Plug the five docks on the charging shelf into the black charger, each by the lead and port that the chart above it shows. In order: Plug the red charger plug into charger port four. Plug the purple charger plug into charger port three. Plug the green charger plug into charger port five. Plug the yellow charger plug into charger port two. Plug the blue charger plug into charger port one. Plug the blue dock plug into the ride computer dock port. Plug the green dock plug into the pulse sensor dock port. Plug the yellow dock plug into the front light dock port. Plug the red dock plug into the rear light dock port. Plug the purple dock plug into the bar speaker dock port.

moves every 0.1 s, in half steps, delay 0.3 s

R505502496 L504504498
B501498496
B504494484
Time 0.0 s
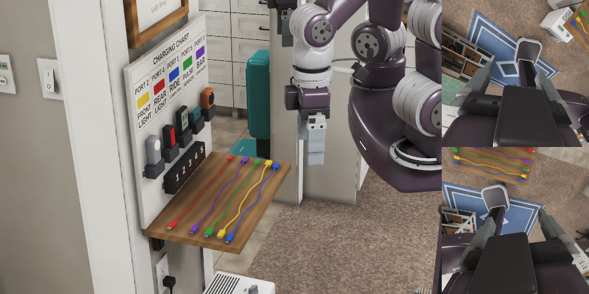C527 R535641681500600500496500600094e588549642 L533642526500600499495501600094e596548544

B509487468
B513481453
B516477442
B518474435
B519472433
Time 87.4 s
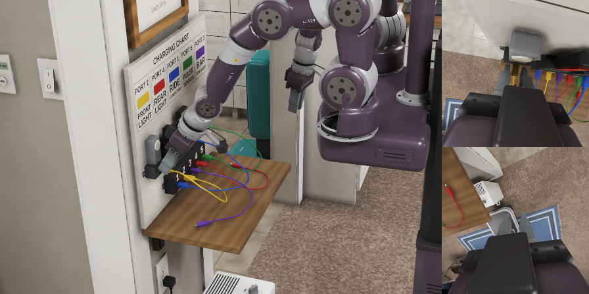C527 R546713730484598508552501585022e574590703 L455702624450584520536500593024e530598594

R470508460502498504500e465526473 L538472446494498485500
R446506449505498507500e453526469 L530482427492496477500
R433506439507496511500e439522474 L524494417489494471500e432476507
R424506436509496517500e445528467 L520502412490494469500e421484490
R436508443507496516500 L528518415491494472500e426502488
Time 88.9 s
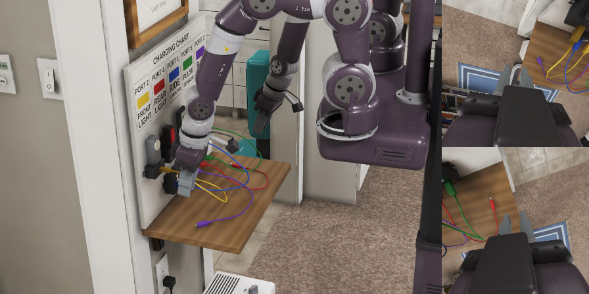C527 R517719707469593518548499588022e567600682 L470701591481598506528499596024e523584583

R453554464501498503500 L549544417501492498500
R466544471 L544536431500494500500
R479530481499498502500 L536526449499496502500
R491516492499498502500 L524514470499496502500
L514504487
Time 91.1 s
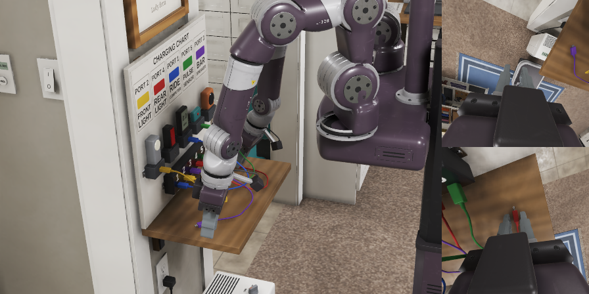C527 R501740696464591520548500588022e546620678 L483713568483598504519500598024e529593571

R506502501
R506500501502502501478
hold
R506500501500500500500
hold
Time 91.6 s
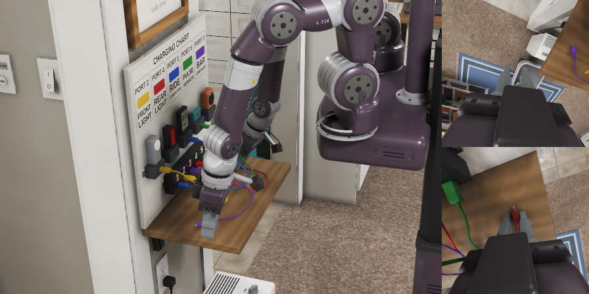C527 R501741696464591520549500587011e546621678 L483713568483598504519500598024e528593571

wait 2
R517486498
R525470493500498500500
R527446488
R528426484501496498500
R523410479499494497500
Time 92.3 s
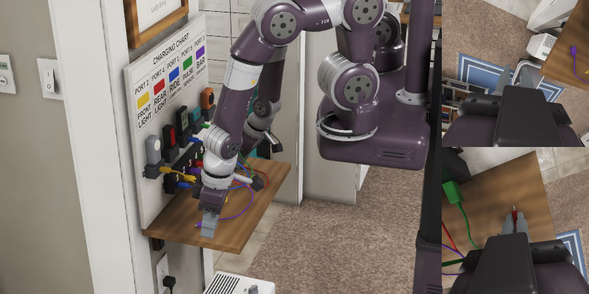C527 R502739695464591520548500587011e547618677 L483713568483598504519500598024e528593571

R514404476
R502410464500496500500
R490416448500494500500 L508502498
R476432433501494498500
R464452422501494498500
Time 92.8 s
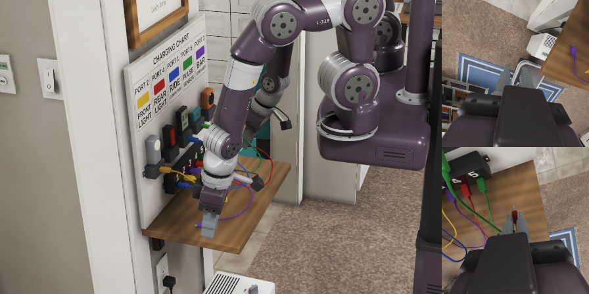C527 R506717689463591518545500589011e555595672 L483713568483598504519500598024e528593571

R454470414
R450482414498496499500
R450488414
R451492417499496502500
R453498421499494502500
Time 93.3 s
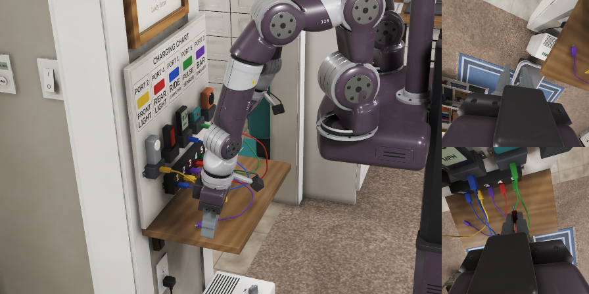C527 R496702670463591518541499591011e546583658 L483713568483598503519500598024e528593571

R453502430
R451512445498496499500
R452522459
R463526477
R477524492498498503500
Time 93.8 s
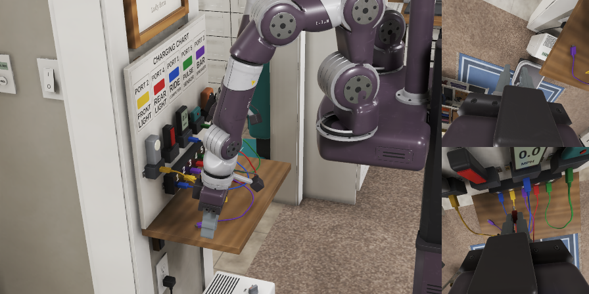C527 R481699650463591517538499592011e539583647 L483713568483598503519500598024e528593571

R493516501
R507508504499500502500
hold
hold
R509506505
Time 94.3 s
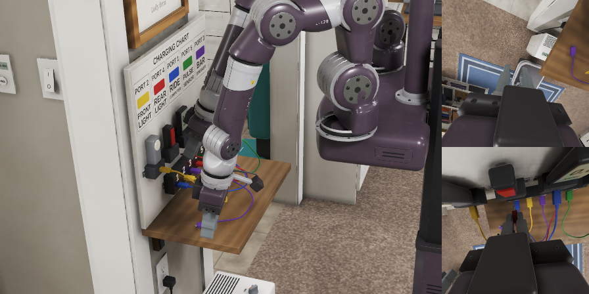C527 R469703644463592515536500593011e533591644 L483713568483598504519500598024e529593571

R502506508501502503500
R502504508
R505504507
R504504509499502502500
R502506508
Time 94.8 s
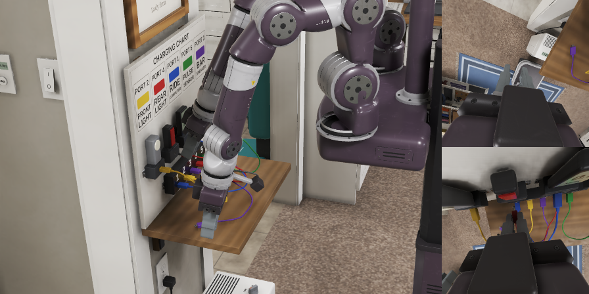C527 R467703644462591515536500593011e532592645 L483713568483598504519500598024e528593571

R502506508
R498504508
R494504510
R489504512
R489504512
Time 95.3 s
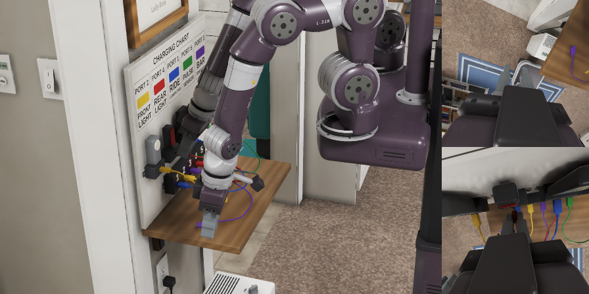C527 R465703645463592514536500593011e531593646 L483713568483598504519500598024e528593571

R492504509
hold
hold
R501504507
R507504504
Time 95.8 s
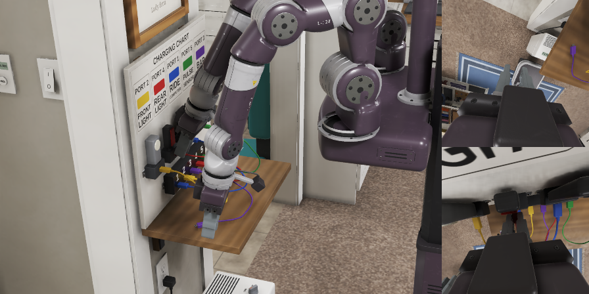C527 R464703646463592514536500593011e530594647 L483713568482598504519500598024e528593571

R512504502
R518504501
R518504501
R518504501
hold
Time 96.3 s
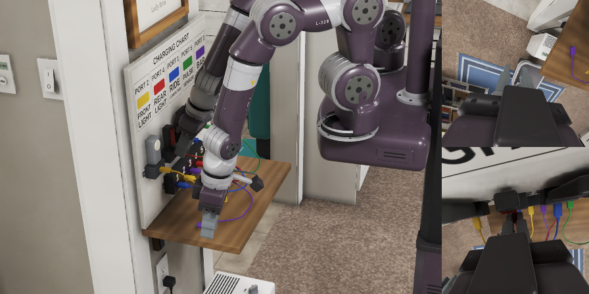C527 R464703646462592514536501593011e531593646 L482713568483598504519500598024e528593571

hold
R518504501499504502511
R518504501497506501500
R518504501497506501500
hold
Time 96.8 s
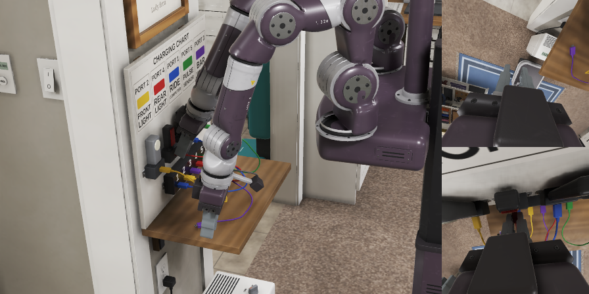C527 R464703646462591515535499594011e531593646 L483713568483598504519500598024e529593571

R517504503
R522494501
R531482499
R546474503500504500500
R563472510498506499500
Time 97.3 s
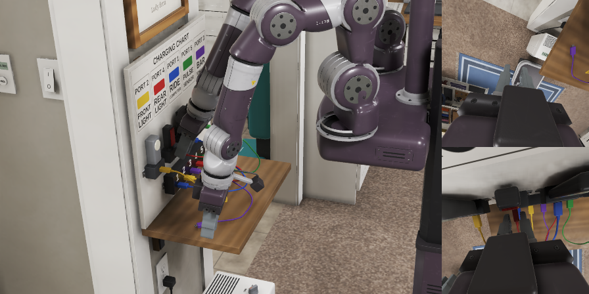C527 R465703645462591514535500594022e532592646 L483713568483598504519500598024e528593571

R578480524498508496500
R590490540497510494500
R598496551495510493500 L508500498
R599502556495512493500
R599508561497512494500
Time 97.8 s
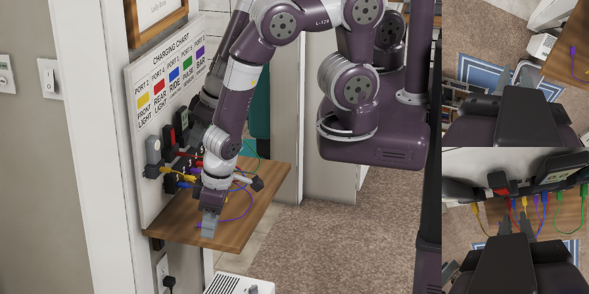C527 R477695648464592514535499594022e540580649 L483713568483598504519500598024e528593571

R594512565497510494500
R589516571498506495500
R587522574498504495500
R582524579498504495500
R575524579498506495500 L509500500
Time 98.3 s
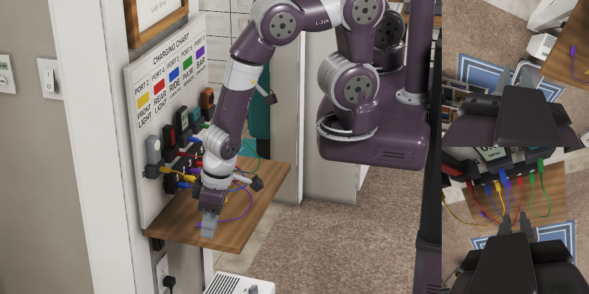C527 R499693664471595513542501591022e550574660 L483713568483598504519500598024e528593571

R570526579498506495500 L509508517499494502500
R569528581498504495500 L506518538500486504500
R563526584498504495500 L505526565501478507500
R556520587499506497500 L506536586501474510500
R553518590500506500500 L499540596503472515500
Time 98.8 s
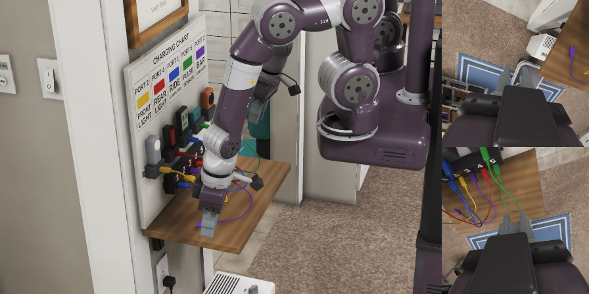C527 R518699685476596511545501589022e563578674 L482714571482598503516500599024e527594574

R554518588502504501500 L497538595502472522500
R555516589503504499500 L498536593500474525500
R555516589503506499500 L498536589501476523500
R555518589503506499500 L496534585502476517500
R558522581501504498500e475524585 L495532578501478510500
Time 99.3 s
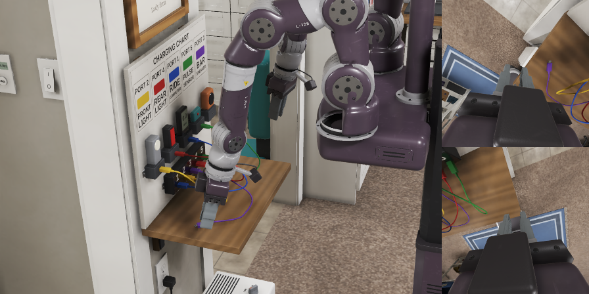C527 R533707707481598508548502588022e572586687 L480724596469595496490501599024e522603593

R552520566501504498500 L497526563500482504500
R538514547 L501518542502488501500
R525508521502502497500 L505510519502494501500
hold
hold
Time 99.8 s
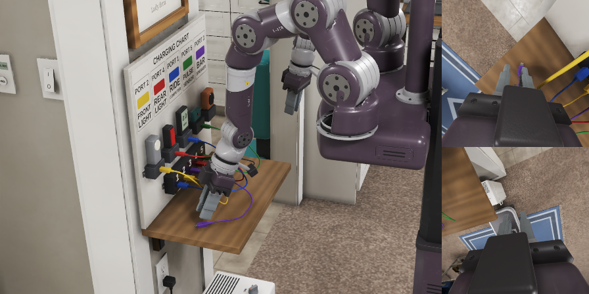C527 R545713728483598508551502586022e576592699 L477732617461591487470501595024e519612613

R509502492502500501500
R510502494
hold
L505504496
L503514495500494500500
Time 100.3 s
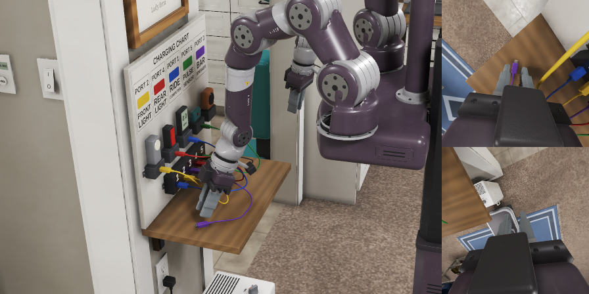C527 R546713730484598508552501585022e576592701 L477733619461591487468500595024e519612614

L504526493500488500500
L507530492500490500500
L507526492
L507518492
L506512494
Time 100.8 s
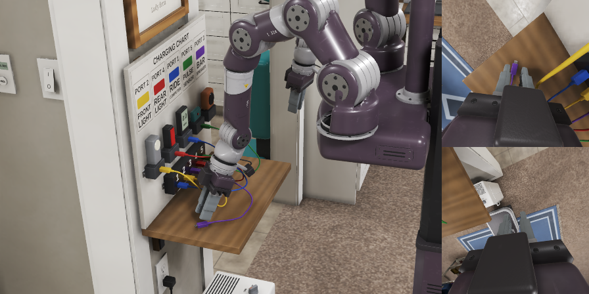C527 R546713730484598509552501585022e576592700 L477737619462591484463500593024e518617616

L506508494
L506506494
hold
hold
L506500494
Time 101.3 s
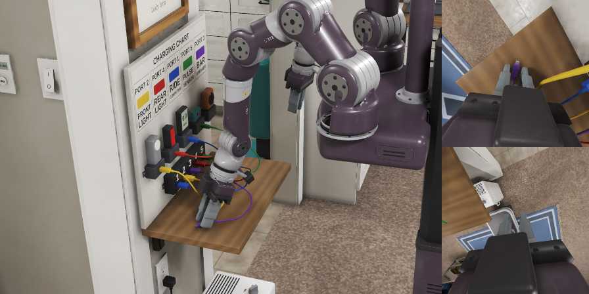C527 R546713730484598509552501585022e576591700 L477741619462591484462500593024e517620616

L506500494502498501476
hold
L506500494500500500500
hold
hold
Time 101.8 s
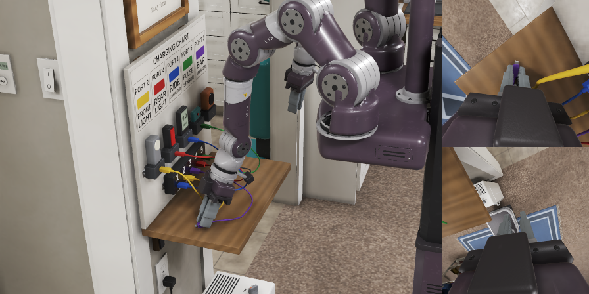C527 R546713730484598509552501585022e576592700 L477741619462591485461499592013e517620616

hold
hold
hold
L504500493
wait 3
L518490489500504500500
L529476484500508500500
L534450489500514500500
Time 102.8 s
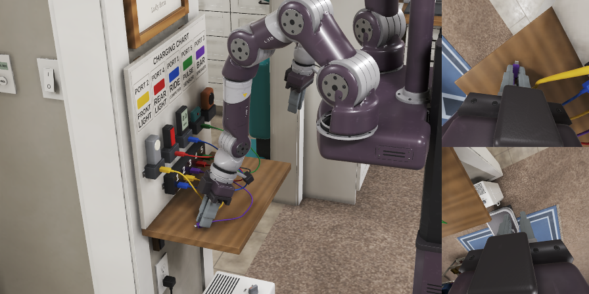C527 R546713730484598509552501585022e576592700 L476741619462591484462500592013e517620616

L533428498500520500500e510444490
L527414509498526499500
L520408518498528499500
L519410536498528499500
L520418555498528499500
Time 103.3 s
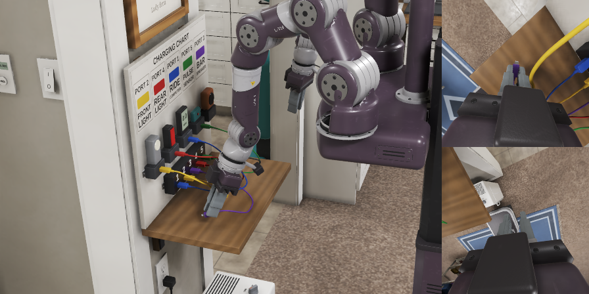C527 R546713730484598508552501585022e576591701 L483728618460591490475499597013e526605611

L521436572500526500500
L524454587500522500500
L525470597500520500500
L524480599501518498500
L524486599501516498500
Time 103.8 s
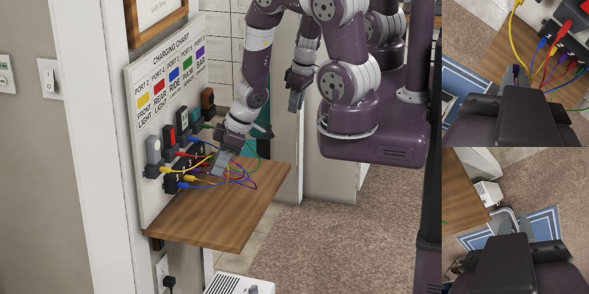C527 R546713730484598509552501585022e576591701 L487706633458591500500500600013e533586616

L524492599501514498500
R508502493 L524494596501514498500
L524496596502514501500
L521496592502514501500
L519496589503514499500
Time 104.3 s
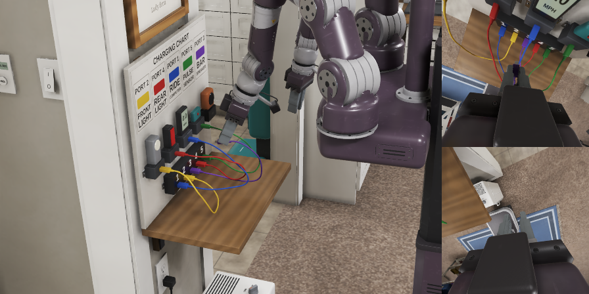C527 R546713730484598509552501585022e576592700 L492700662460591505515501599013e537584632

L515500587503514499500
L512504585502514501500
L502512577502514501500
L490520566503512499500
L485522547503510499500
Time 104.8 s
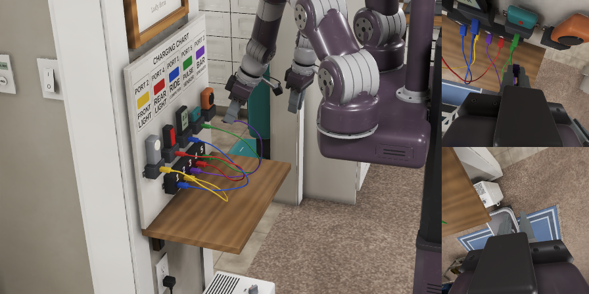C527 R546713730484598509552501585022e576592700 L495699689461591510527501596013e540591643

L487518527502508501500
L495510509
hold
L504502493
hold
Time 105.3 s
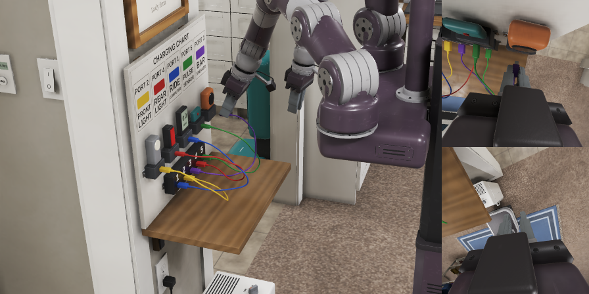C527 R546713730484598509552501585022e576592700 L492703705462591514536500593013e538600648

L502502492
L497500494
L490500497501500503500
L490500497
L493500496
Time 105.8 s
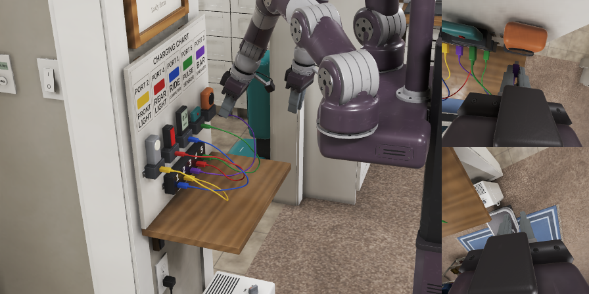C527 R546713730484598509552501585022e576592700 L491703705462591515536500593013e538601648

L493500496
L493502496
L493500496
L490500497
L484500500
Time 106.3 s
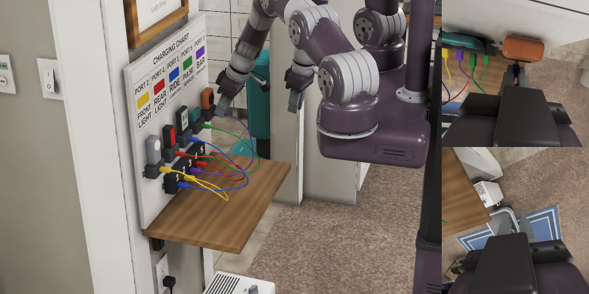C527 R546713730484598509552501585022e576592700 L488703706462591515536500593013e536602648

L480500503
L480500503
L483500502
hold
hold
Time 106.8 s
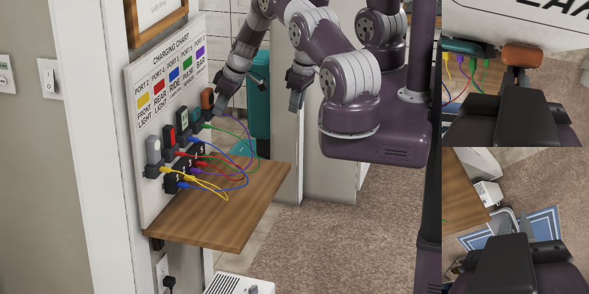C527 R547713730484598509552501585022e576592701 L487703706463592514536500593013e535604648

L489500499
L496500495
L501500494
L507500492502500504500
hold
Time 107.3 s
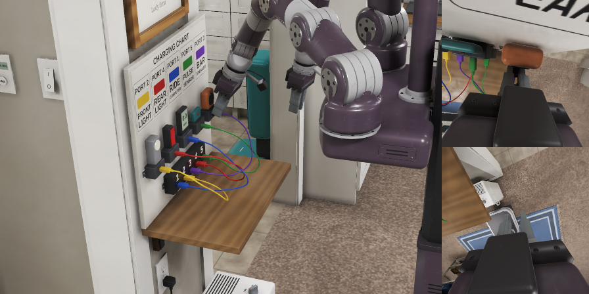C527 R547713730484598508552501585022e575592701 L487703706463592514536500593013e535604648

hold
hold
hold
hold
hold
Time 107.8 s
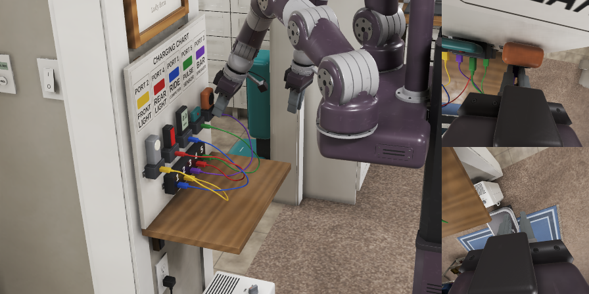C527 R546713730484598509552501585022e576592700 L487703706462591515536500593013e535603648

hold
L508498491
hold
hold
hold
L508498491499500502511
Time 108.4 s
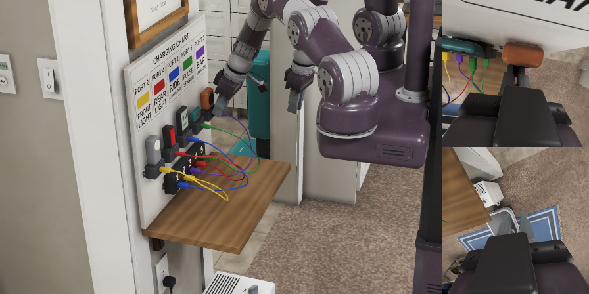C527 R546713730484598508552501585022e576592700 L487703706462591515537500593013e536602648

hold
hold
L505502491
L508498491
L513488489
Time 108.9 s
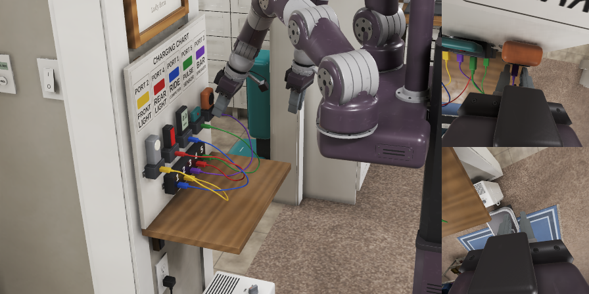C527 R547713730484598508552501585022e576592700 L487702706461591515537500593024e536602648

L522476482
L533466475
L540466458
L544470442500498500500
L547480430
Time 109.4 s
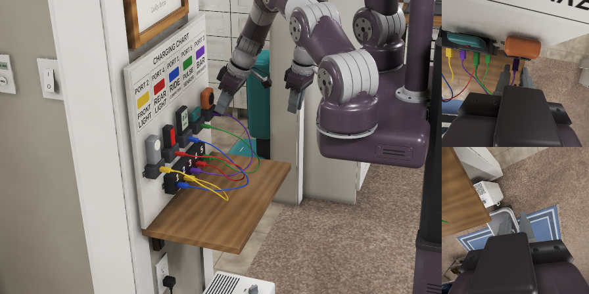C527 R546713730484598508552501585022e576592700 L490699705461591515537500593024e537598647

L547486421
L544490426
L536494440
L526500457
hold
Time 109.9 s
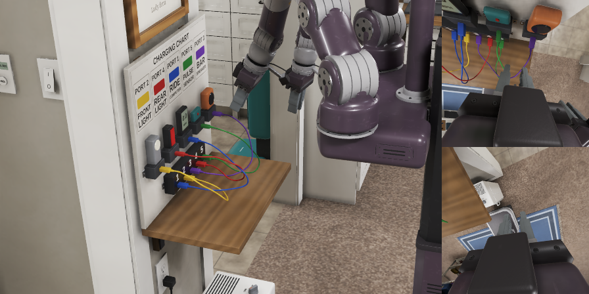C527 R546713730484598508552501585022e576592700 L503691688461591516537499593024e545581638

hold
hold
hold
L506504490
L504504489
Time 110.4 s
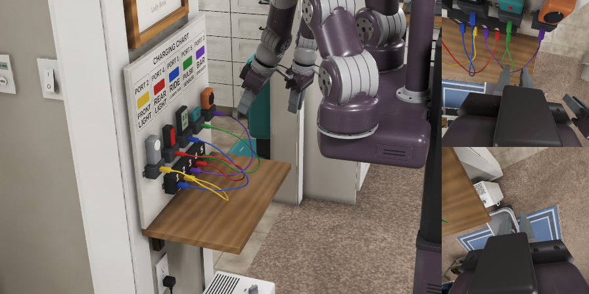C527 R546713730484598508552501585022e576592701 L505690684461591515536500593024e546579636

hold
hold
hold
hold
hold
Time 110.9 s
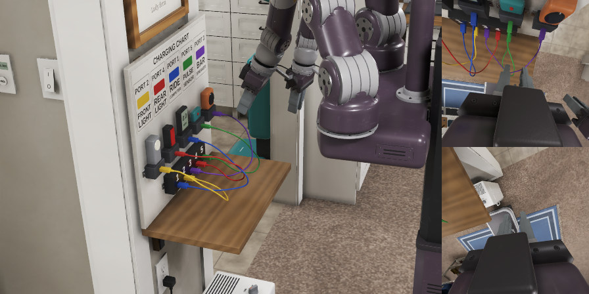C527 R546713730484598509552501585022e576592700 L505690683461591515536500593024e546579636

hold
hold
hold
hold
hold
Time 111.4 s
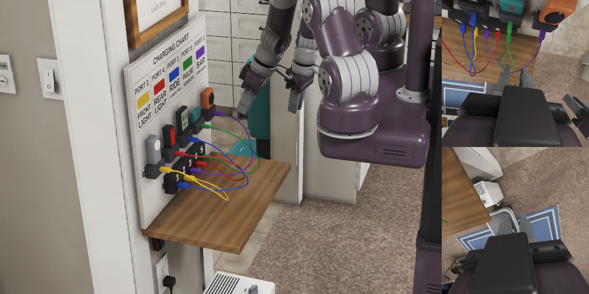C527 R546713730484598509552501585022e576592700 L505690683461591515536500593024e546579636

hold
hold
hold
hold
hold
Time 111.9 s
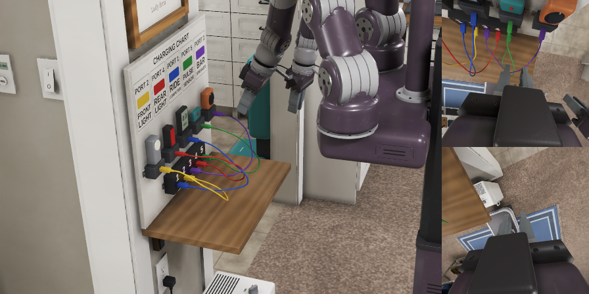C527 R546713730484598509552501585022e576592700 L505690683461591515536500593024e546579636

done
